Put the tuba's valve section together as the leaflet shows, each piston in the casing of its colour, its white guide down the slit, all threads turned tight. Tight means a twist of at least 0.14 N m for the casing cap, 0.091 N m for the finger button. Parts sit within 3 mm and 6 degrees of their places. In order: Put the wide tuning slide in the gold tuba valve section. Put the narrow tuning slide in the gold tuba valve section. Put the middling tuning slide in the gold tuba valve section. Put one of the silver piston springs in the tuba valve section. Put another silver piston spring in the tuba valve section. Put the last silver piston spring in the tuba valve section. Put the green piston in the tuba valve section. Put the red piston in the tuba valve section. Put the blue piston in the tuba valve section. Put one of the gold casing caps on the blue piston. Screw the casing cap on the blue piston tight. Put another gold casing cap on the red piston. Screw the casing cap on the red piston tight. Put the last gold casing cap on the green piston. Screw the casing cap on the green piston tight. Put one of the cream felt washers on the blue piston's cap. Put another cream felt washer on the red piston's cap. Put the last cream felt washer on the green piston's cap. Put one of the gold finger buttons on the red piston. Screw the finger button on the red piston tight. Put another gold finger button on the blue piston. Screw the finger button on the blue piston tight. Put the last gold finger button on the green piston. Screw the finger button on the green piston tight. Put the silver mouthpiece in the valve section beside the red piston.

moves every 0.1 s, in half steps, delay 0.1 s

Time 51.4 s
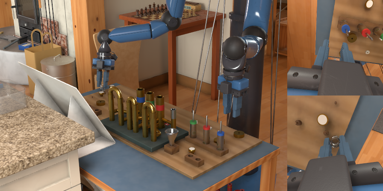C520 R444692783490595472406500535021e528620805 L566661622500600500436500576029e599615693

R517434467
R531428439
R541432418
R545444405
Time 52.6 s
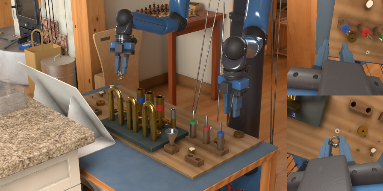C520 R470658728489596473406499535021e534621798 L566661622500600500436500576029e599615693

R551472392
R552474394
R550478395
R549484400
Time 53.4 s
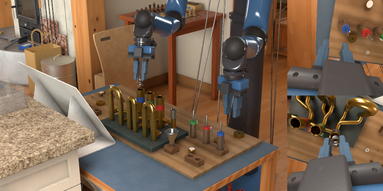C520 R489652690490596472406500535021e529615776 L566661621500600500436500576029e599615693

hold
hold
R501508502
R501518502501500502500
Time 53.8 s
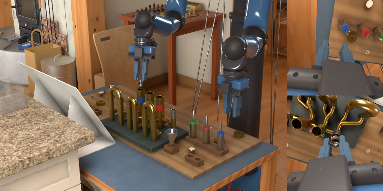C520 R489652690490595472406500535021e529615776 L566661622500600500436500576029e599615693

R498522501
R498522501
R501526502
R501524502
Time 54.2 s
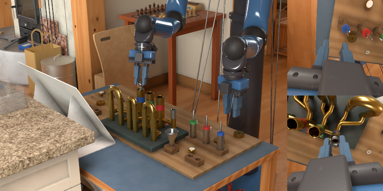C520 R489657690489596473406499535021e530615777 L566661622500600500436500576029e599615693

R500514500
hold
R500500500
hold
R500500500500500500510 L498498504
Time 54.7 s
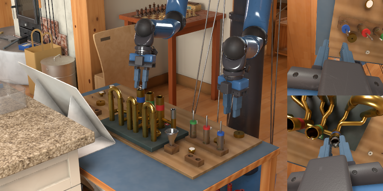C520 R489660690489595472406499535021e530616777 L566661622500600500436500576029e599615693

R500498500500500500509 L482492519497500502500
L461488543494500506500
L439492567489500512500
L423500582487500516500
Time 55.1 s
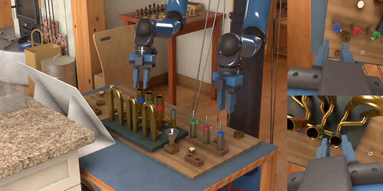C520 R489660690489596473406499535030e530616777 L560660628497600497435500576029e599616697

L417506588486500519500
R498498504 L422510585488500518500
R486490519502496499500 L439514567492500513500
R471482536503490498526 L459516544494500509500
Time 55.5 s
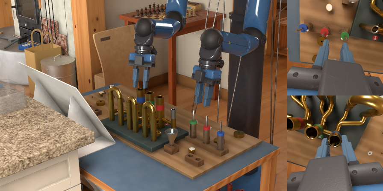C520 R489660691489596473406499534030e530616777 L542661647485598487436500576029e603620712

R450498559508484497500 L479512523
R435520579511476498500
R430536587512470497500
R430546587515468497500
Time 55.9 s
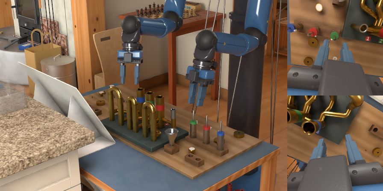C520 R477661705495597477402499519052e527616781 L538663651482597485435500576029e604621715

R434552585516468499500
R434556585516466499500
R432560583517466501500
R435560579516468502500
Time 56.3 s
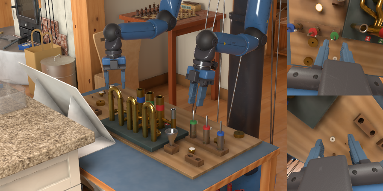C520 R461673724501599488400500494056e521616784 L538663651482597485435500576029e604621715

R436560578514470503500
R439560574512474504500
R452546558508482504500
R468532538505490504500
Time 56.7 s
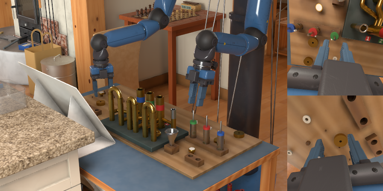C520 R447687740501600498404501473056e513613785 L538663651482597485435500576029e604621715

R483516518504494502500
hold
hold
hold
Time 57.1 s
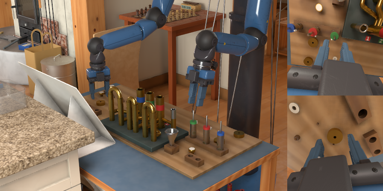C520 R444690744500600500405500469056e510612785 L538663651482597485435500576029e604621715

L494516494500502500500
L488534489500504500500
L492544491
L498546497500502500500
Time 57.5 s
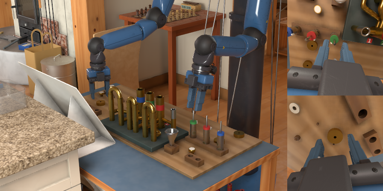C520 R444690744500600500405500469056e510612785 L537668649482597485437500578029e604621714

L500538500
L501524502
L501510502
L500502500
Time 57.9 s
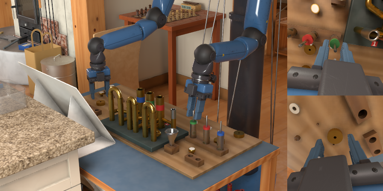C520 R444690744500600500405500469056e510612785 L537676649482597485437500578029e604621714

hold
L500500500500500500472
hold
hold
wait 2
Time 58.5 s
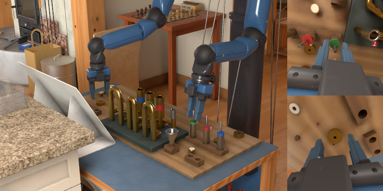C520 R444690744500600500405500469056e510612785 L537676649482597485437500578025e604621714

hold
hold
hold
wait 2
L500474500
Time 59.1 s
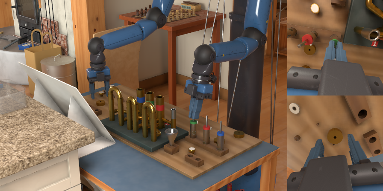C520 R444690744500600500405500469056e510612785 L537676649482597485437500578006e604621714

L498446501499498503500
L494418502496492505500
L487398509494484506500
L474390519496478505500
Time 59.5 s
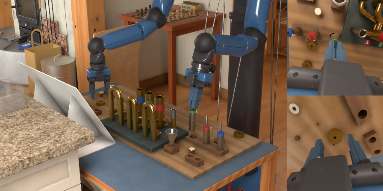C520 R444690744500600500405500469056e510612785 L536662649480596483434500575006e604621715

L458392530498474504500
L442404543502472503500
L428418555504472502500
L418438564503472501500
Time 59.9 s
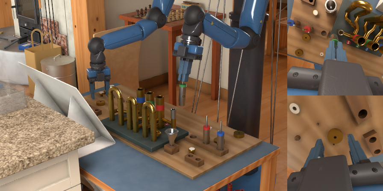C520 R444690744500600500405500469056e510612785 L526640657481596478420498560006e597619712

L412458570504472499500
L411478573504474499500
L415494571505478497500
L434510556504484495500
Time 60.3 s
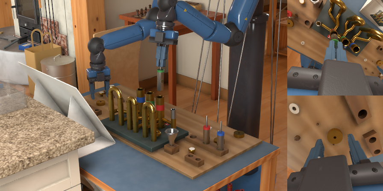C520 R444690744500600500405500469056e510612785 L506632672488597477410499543006e581615711

L458516538502490496500
L481512518502496499500
hold
hold
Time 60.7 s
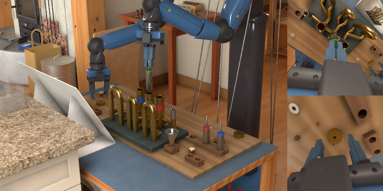C520 R444690744500600500405500469056e510612785 L498635679492597478407500537006e573611712

hold
L501508502
L502516503503500501500
L501520502
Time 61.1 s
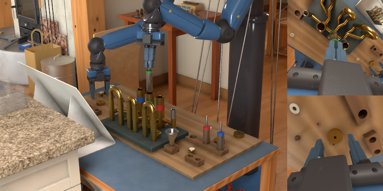C520 R444690744500600500405500469056e510612785 L498636679491597478407500537006e573611712

L502524499
L503534501
L501546502
L501552502
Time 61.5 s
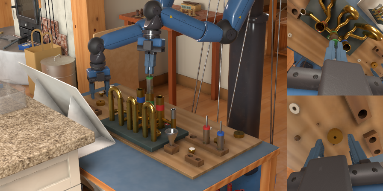C520 R444690744500600500405500469056e510612785 L499643679491597479407499537006e575613713

L500554500
L500550500
L501546502
L501536502
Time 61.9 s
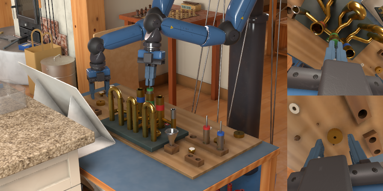C520 R444690744500600500405500469056e510612785 L498655679491597479407500537006e578614714

L499522503
L501510502
hold
hold
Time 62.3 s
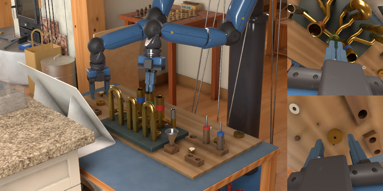C520 R444690744500600500405500469056e510612785 L499660679491597479407499537006e579614714

L501500502500500500511
hold
hold
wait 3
L500484500
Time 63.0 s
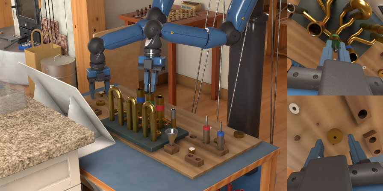C520 R444690744500600500405500469056e510612785 L499660679491597479407500537017e579615714

L499462498
L509448489
L531446475500504500500
L557462455500508500512
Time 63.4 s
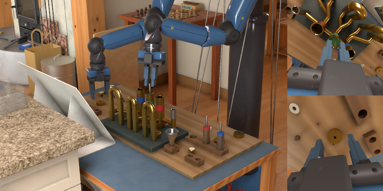C520 R444690744500600500405500469056e510612785 L499653678491597479407499537017e579614713

L579488434499512498500
L592508422499516498500
L596518420500518500500
L594524421498518501500
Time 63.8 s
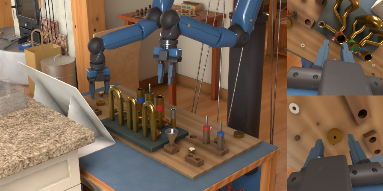C520 R444690744500600500405500469056e510612785 L515649665489597480411500545029e589617712

L591528423497518499500
L590532426497516499500
L589538427499514498500
L575540439499512498500
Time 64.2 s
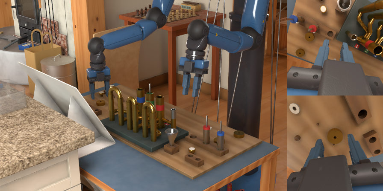C520 R444690744500600500405500469056e510612785 L536655648486597481418499557029e600620712

L551538457497508499500
L528528477497504499500
L510512493
hold
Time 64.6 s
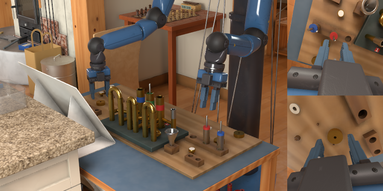C520 R444690744500600500405500469056e510612785 L548663638485597482422500563029e604620712

hold
hold
L496518493
L492536488
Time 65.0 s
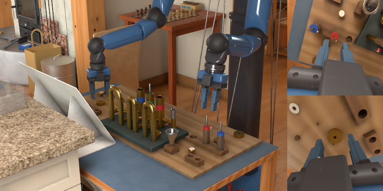C520 R444690744500600500405500469056e510612785 L548663638485597481422500562029e604620712

L493544490500498500500
L496544498
L498536501
L500524500
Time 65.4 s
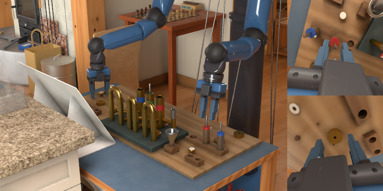C520 R444690744500600500405500469056e510612785 L547672636486597481421500562029e604620711

L500512500
L500502500
hold
L501500502500500500472
hold
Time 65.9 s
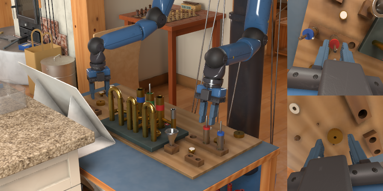C520 R444690744500600500405500469056e510612785 L547676637485597481421500562029e604620711

hold
hold
hold
hold
hold
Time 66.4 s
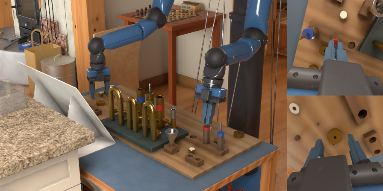C520 R444690744500600500405500469056e510612785 L547676637485597481421500562006e604620712

hold
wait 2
L500472500500502500500
L497440502500504500500
L479414516500516500500
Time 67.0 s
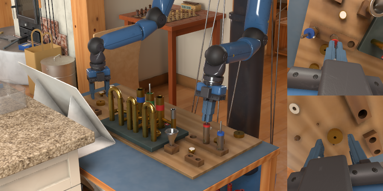C520 R444690744500600500405500469056e510612785 L547672637485597481422500563006e604620712

L460400534500528500500
L440398547500538500500
L426406558502544499500
L417418567502548499500
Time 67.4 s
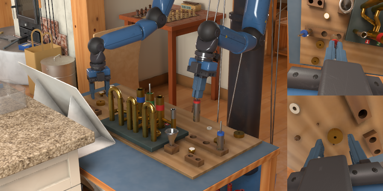C520 R444690744500600500405500469056e510612785 L537651645481597485438501579006e600620710

L411428573501548502500
L408440575501546502500
L408452575501540502500
L425478564500530500500
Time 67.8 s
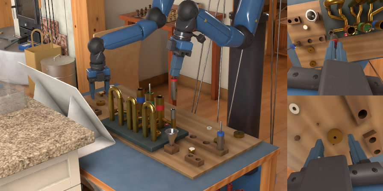C520 R444690744500600500405500469056e510612785 L517636660477597493469500595006e590617706

L446498545500518500500
L472504523501508502500
hold
hold
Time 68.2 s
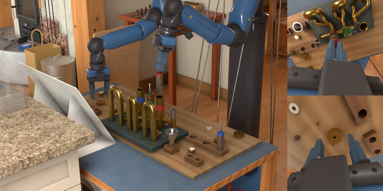C520 R444690744500600500405500469056e510612785 L507635669477597495481500598006e583615707

hold
L500508500
L500518500499498498500
L500520500
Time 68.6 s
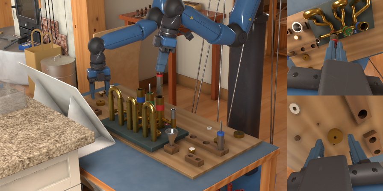C520 R444690744500600500405500469056e510612785 L508636668477597496480500598006e583615707

L500522500
L503534501
L502546499
L500552500
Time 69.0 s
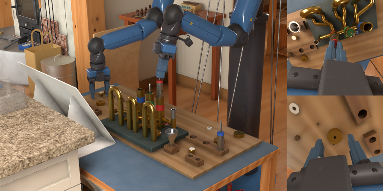C520 R444690744500600500405500469056e510612785 L507643668477597495480500598006e585616708

L500554500
L501552502
L501546502
L501534502
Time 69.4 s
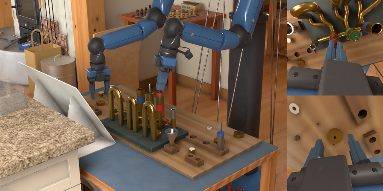C520 R444690744500600500405500469056e510612785 L507655668477597495480500598006e588617710

L502522499
L502510499
hold
hold
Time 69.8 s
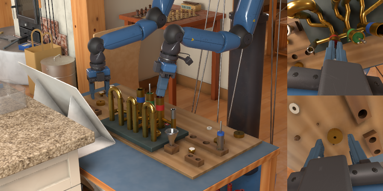C520 R444690744500600500405500469056e510612785 L507660668477597495480500598006e589617710

hold
L501500502500500500511
hold
hold
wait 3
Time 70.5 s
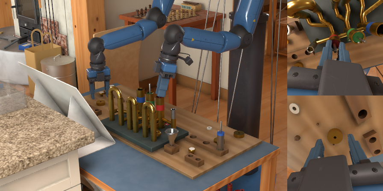C520 R444690744500600500405500469056e510612785 L508660669477597495480500598017e589617710

L500494500
L500474500
L502454496500498500500
L520448482500488500500
L541454464501476497512
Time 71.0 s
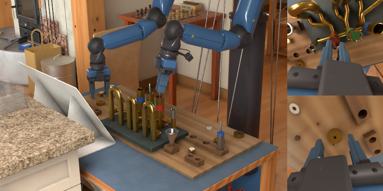C520 R444690744500600500405500469056e510612785 L508655668477597495479500598017e589617710

L566478440502460496500
L585504422504444495500
L594520417503434493500
L595526418503428493500
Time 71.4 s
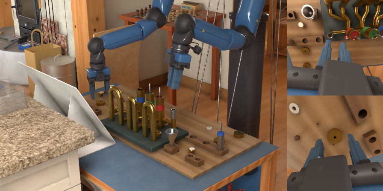C520 R444690744500600500405500469056e510612785 L521649656481598490451499587028e592618708

L595530418506426494500
L593532419507426496500
L590534422505432497500
L584538428505442497500
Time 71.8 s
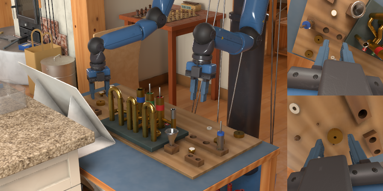C520 R444690744500600500405500469056e510612785 L542656638492599487413499548029e597618705

L566534444503458498500
L544526461501474497500
L521514481499488498500
hold
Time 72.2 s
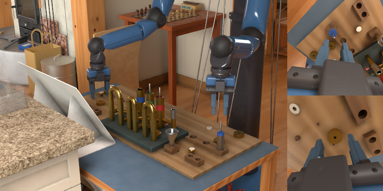C520 R444690744500600500405500469056e510612785 L557663626498599489401500517029e599617700

hold
hold
L499518496
L499536491
